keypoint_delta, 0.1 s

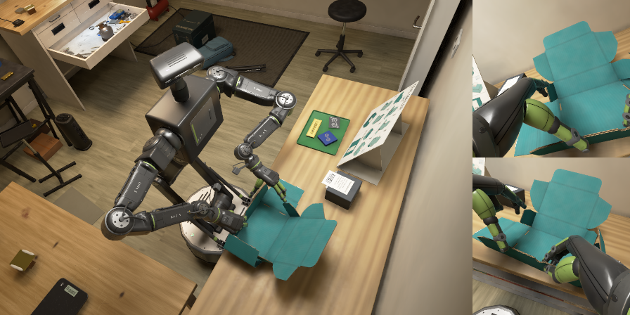R -107 1219 607, 25 89 38, 86 -2 -51, 0, tips 17 39 124, 28 51 125, 6 50 124, -10 43 56, -22 42 51. L 18 1188 690, 7 92 -38, -88 24 41, 96, tips 48 31 111, 22 -114 121, 4 -93 125, -10 -38 58, -22 -38 54. Base. Camera 2138, -8 79 60, 99 11 0

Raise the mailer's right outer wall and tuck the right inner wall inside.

R503503499494500502502500498t506536480i492486493m498480486r500499500l501500500 L530483487472488513469522516t502502498i501499500r500500500l500500500
